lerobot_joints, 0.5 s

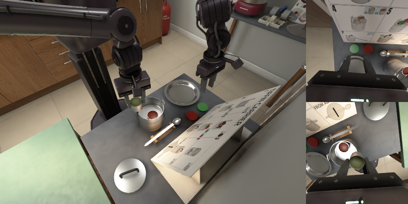R joints 113 24 -113 109 -71 16 17, 435 -72 169, 0 0 -100, -41 -91 0, 47. L joints 113 29 -126 84 -62 17 -45, 587 192 157, 12 -2 -99, -17 -98 0, 39. Torso joints 734. Camera 734 -273 612, -44 43 -78, 72 69 -3
{"right_j1.pos": 112.9, "right_j2.pos": 24.2, "right_j3.pos": -113.0, "right_j4.pos": 108.5, "right_j5.pos": -70.9, "right_j6.pos": 15.6, "right_j7.pos": 16.7, "right_grip.pos": 43, "left_j1.pos": 113.0, "left_j2.pos": 29.3, "left_j3.pos": -126.4, "left_j4.pos": 84.1, "left_j5.pos": -62.0, "left_j6.pos": 17.1, "left_j7.pos": -45.4, "left_grip.pos": 35, "t1.pos": 734.1}

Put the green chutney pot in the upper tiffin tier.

{"right_j1.pos": 110.3, "right_j2.pos": 14.0, "right_j3.pos": -109.8, "right_j4.pos": 102.2, "right_j5.pos": -71.3, "right_j6.pos": 16.0, "right_j7.pos": 21.4, "right_grip.pos": 37, "left_j1.pos": 113.1, "left_j2.pos": 29.2, "left_j3.pos": -126.4, "left_j4.pos": 84.2, "left_j5.pos": -62.0, "left_j6.pos": 17.0, "left_j7.pos": -45.3, "left_grip.pos": 35, "t1.pos": 734.1}
